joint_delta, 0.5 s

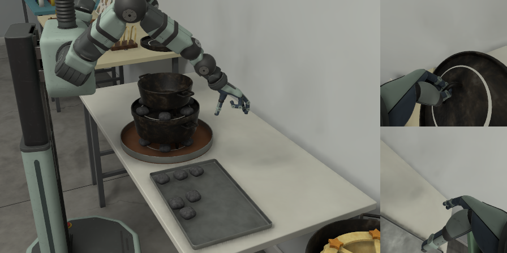R joints 145 24 4 103 11 -4 -23, 572 -296 1024, 0 -1 -100, 100 0 0, 81, tips 12 -10 103, 20 89 105, 5 89 105, -9 34 56. L joints 161 20 -13 115 32 -5 17, 461 453 1064, 0 0 -100, -59 -81 0, 0, tips 13 -37 103, 20 -44 105, 5 -40 104, -8 -36 46. Torso joints 757. Base. Camera 160 -1599 1675, 18 87 -46, 98 -20 0

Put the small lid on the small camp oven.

R501502499502499502498499t500500500i500501500m500500500r500500499 L539488494507508469491500t506465475i494521488m498517488r500500500
